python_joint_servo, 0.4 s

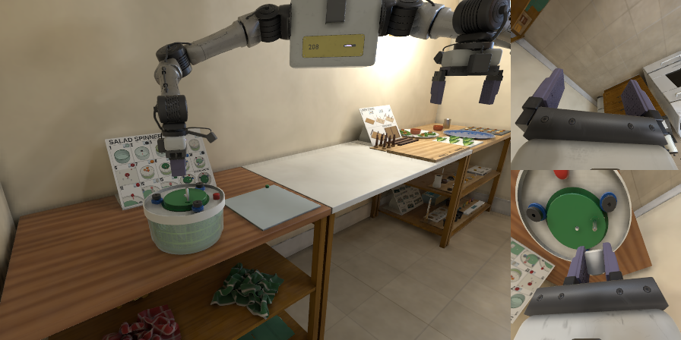R joints 48 61 -75 88 70 -68 96, 477 -435 249, 0 0 -100, 93 38 0, 25. L joints 59 56 -64 119 75 -98 58, 445 270 445, 0 0 -100, 0 100 0, 94. Torso joints 630. Base. Camera 1170 -84 498, -93 -17 -32, -18 98 -1
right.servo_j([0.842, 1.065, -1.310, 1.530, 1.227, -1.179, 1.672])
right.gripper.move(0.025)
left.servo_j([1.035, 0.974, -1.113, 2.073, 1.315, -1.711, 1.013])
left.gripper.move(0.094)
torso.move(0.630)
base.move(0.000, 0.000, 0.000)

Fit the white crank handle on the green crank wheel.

right.servo_j([0.875, 1.032, -1.380, 1.566, 1.053, -1.249, 1.913])
right.gripper.move(0.000)
left.servo_j([1.034, 0.974, -1.113, 2.072, 1.314, -1.709, 1.012])
